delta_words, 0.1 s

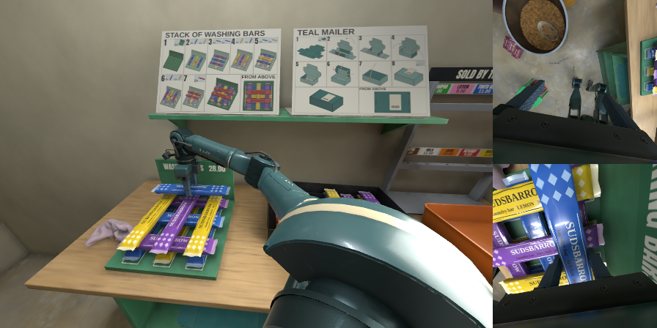R -218 374 541, 0 100 0, 8 0 100, 47. L -453 146 -53, 0 100 0, 57 0 82, 110. Base. Head -55 26. Camera 507, 0 44 90, 100 0 0

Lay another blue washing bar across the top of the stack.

R left 12 down 5 away 16 tipaway 1 close 10 L right 0
